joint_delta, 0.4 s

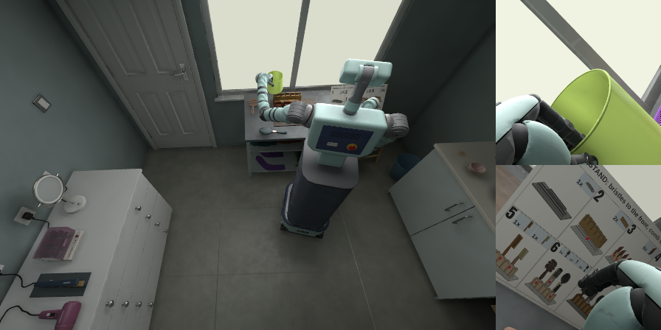R joints 13 -6 -1 127 34 -122 42, 424 -185 946, 0 0 -100, 100 0 0, 81, tips 13 -10 103, 18 89 104, 3 90 105. L joints 31 43 14 74 78 -70 -6, 602 471 1012, 35 -10 -93, -92 16 -36, 0, tips 12 -31 104, 17 -41 105, 4 -44 104. Torso joints 313. Base. Camera -851 276 1996, 54 16 -82, 23 -97 -4

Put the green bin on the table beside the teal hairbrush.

R500500500500500501500500 L500500500501500501500500t504480492i499513494m500506498 B496498627
